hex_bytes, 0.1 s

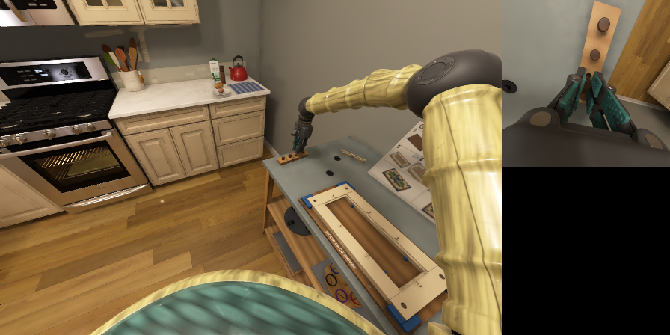R 259 547 742, 0 100 0, -39 0 92, 13. Base. Camera 617, 0 68 73, 100 0 0

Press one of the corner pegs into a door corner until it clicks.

7CF70F77E800800800FFF800800800
